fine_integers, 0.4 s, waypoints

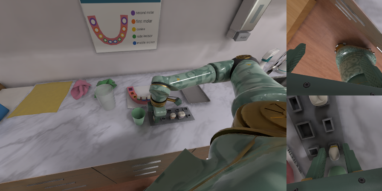R 359 -288 42, 1 0 -100, -87 50 -1, 34. L 406 336 56, 0 0 -100, 0 -100 0, 110. Base. Head -38 45. Camera 158 -50 509, 56 -43 -71, -61 -79 0
35876,-28844,4199,-15743,27107,-67,3359,40617,33591,5607,31409,22,-5,11000,0,0,0,-6623,7872

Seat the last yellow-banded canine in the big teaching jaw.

35870,-28844,4210,-15667,27176,-30,1759,40649,33571,5583,31409,22,-1,11000,-9,-44,4,-6597,7878
